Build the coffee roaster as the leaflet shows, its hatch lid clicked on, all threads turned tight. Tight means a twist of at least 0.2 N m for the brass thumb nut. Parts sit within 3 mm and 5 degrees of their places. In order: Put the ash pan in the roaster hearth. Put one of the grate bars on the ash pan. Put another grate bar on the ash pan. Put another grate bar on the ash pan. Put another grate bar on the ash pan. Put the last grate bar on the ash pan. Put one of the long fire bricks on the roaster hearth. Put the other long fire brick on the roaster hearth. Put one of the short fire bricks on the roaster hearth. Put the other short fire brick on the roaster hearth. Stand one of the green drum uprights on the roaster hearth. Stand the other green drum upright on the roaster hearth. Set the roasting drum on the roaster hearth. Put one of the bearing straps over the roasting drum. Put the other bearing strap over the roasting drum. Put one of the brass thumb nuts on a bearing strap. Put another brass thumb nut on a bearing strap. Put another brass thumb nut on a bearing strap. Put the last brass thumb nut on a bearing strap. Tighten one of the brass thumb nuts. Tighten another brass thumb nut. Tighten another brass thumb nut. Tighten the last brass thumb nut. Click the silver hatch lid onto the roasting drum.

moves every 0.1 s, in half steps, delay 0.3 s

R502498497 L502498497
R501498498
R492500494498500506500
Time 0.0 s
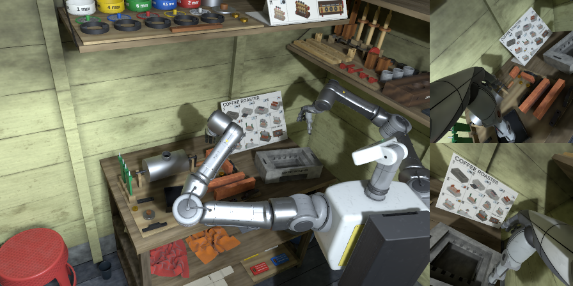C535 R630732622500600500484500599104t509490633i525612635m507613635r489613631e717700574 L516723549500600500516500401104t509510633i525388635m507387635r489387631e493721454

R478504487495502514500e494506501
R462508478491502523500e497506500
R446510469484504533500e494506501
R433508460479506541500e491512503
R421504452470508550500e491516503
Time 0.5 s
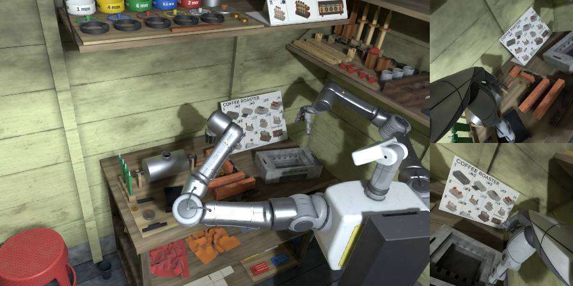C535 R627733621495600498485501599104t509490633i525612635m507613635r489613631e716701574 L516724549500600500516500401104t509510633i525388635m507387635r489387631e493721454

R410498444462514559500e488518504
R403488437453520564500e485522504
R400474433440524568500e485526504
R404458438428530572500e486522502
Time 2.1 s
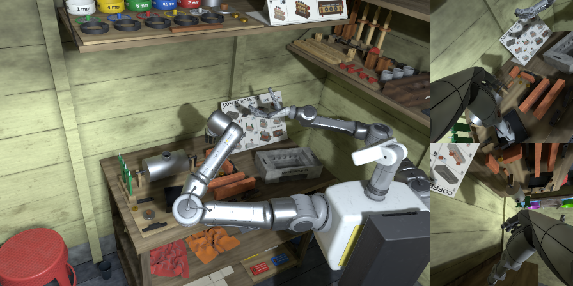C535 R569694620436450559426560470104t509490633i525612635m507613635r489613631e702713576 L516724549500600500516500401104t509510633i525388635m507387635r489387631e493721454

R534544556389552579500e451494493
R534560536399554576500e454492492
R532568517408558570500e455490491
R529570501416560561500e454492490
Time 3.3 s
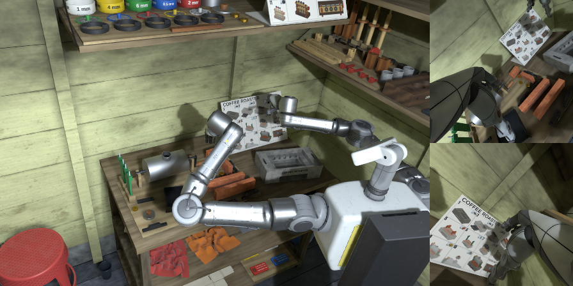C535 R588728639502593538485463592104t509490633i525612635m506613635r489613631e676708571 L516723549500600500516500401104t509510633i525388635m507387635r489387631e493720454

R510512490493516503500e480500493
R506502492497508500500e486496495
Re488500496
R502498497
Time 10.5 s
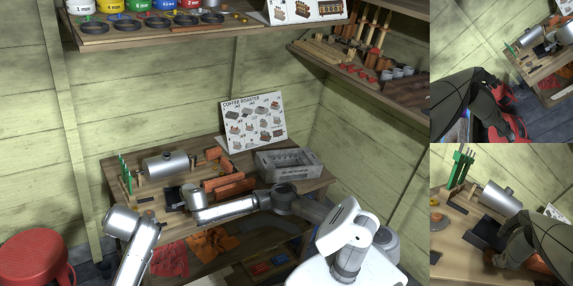C535 R486787528494597525477474594042t514522634i525580635m507580635r489543571e585738492 L443724422500600500548500412104t509510633i525388635m507387635r489387631e454720325

R502522497
R503514500
R503508500
R503504500
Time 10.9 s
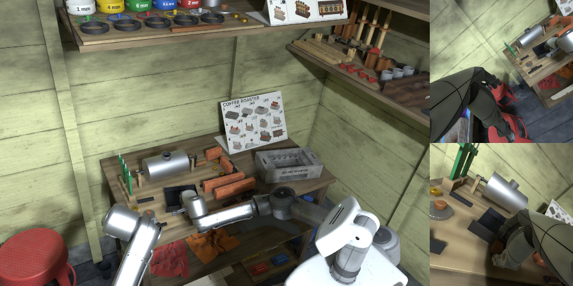C535 R486795527494597525477474594042t514522634i525580635m507580635r489543571e585743490 L443723422500600500548500412104t509510633i525388635m507387635r489387631e454720325

hold
hold
R502498501t500499501
R502494501t500498501
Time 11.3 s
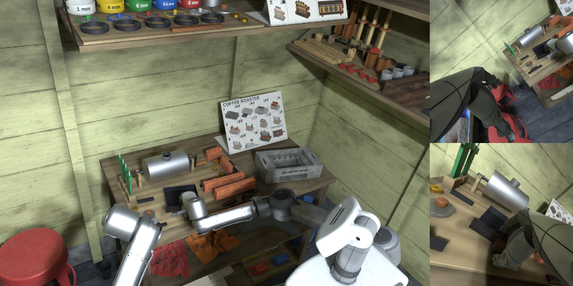C535 R486796527494597525477474594041t514523634i525580635m507580635r489543571e585743490 L443723422500600500548500412104t509510633i525388635m507387635r489387631e454720325

hold
Rt500499500
hold
R503496500
R503496500t500501500
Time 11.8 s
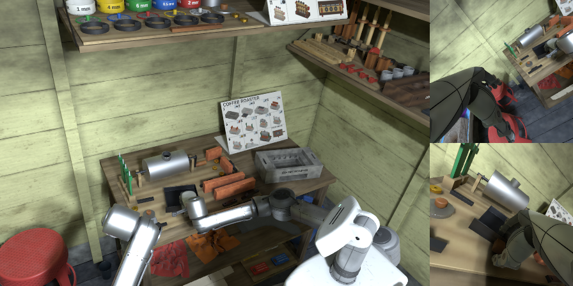C535 R486795528494597525477474594043t514521634i525580635m507580635r489543571e585743490 L443723422500600500548500412104t509510633i525388635m507387635r489387631e454720325

hold
hold
R501496498
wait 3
Rt501505500i500497500m500496500
Rt501506500i500495500m500495500
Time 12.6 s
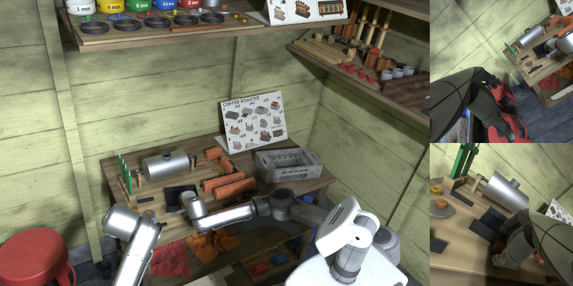C535 R486795528494597525477474594042t514522634i525580635m507580635r489543571e585743490 L443723422500600500548500412104t509510633i525388635m507387635r489387631e454720325

Rt501506500m500495500
Rt501505500i500495500m500495500
Rt500501500i500499500m500499500
Rt501515496i499493499m500493498r500500499
Rt503529490i498487496m499487495r500500497
Rt505539483i498481494m499482492
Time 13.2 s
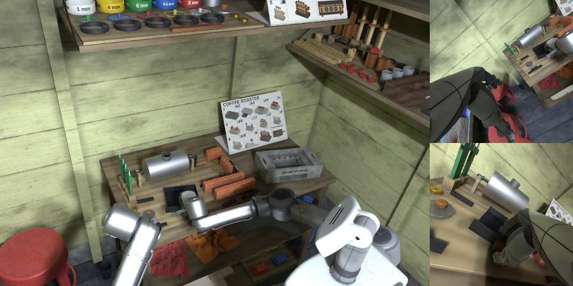C535 R486795528494597525477474594032t515527635i526575636m507575636r489543571e585743490 L443723422500600500548500412104t509510633i525388635m507387635r489387631e454720325

R504484501t504537484m499482492r500500497
R506458499t504538484i498480494m499480492r500500497
R513432502t504537485r500500497e506462519
R525410503t504537485r500500497
R544404506t504537485r500501497
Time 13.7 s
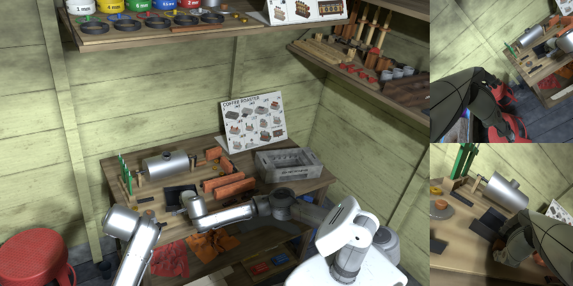C535 R486793528494597525477474594028t515530634i526574635m507574635r489543568e585743490 L443724422500600500548500412104t509510633i525388635m507387635r489387631e454720325

R564412510t504537484r500501497 L504498498
R579426513t504537484r500501497e564468547
R590440514t504537484r500501498e574472547
R599452515t504537485r500501498e584482544
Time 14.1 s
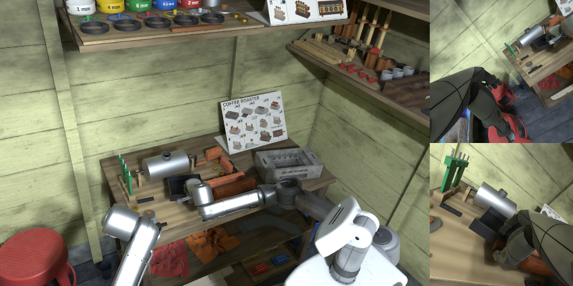C535 R494773529493597525477474594028t515530634i526574635m507574635r489544563e594733500 L443724422500600500548500412104t509510633i525388635m507387635r489387631e454721325

R605464517t504537485r500501499e587492539
R608476517t504537484r500502499e595492535
R608484517t504537484
R609488518t503537484
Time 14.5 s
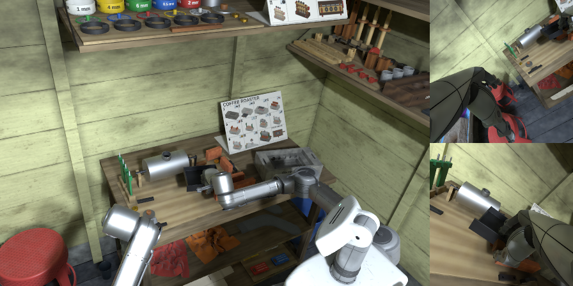C535 R515763533493597525477474594028t515530634i526574635m507574635r489545561e613728510 L443724422500600500548500412104t509510633i525388635m507387635r489387631e454721325

R611492519t503537484e601498517
R609498518t503537484e602498510
R609500518t503537484e604496504
R611502516t503537485e609496498
